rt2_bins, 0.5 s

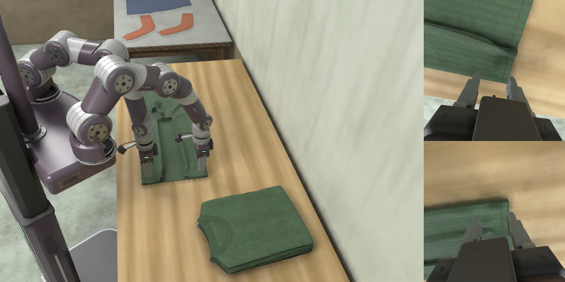R 461 -224 856, -1 0 -100, -48 -88 0, 52. L 276 -115 857, 0 1 -100, -47 -88 -1, 52. Base. Camera -260 -1050 1955, 51 54 -67, 75 -66 4

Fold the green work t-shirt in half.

0 128 128 127 128 129 125 115 127 126 126 128 129 122 115 128 128 128
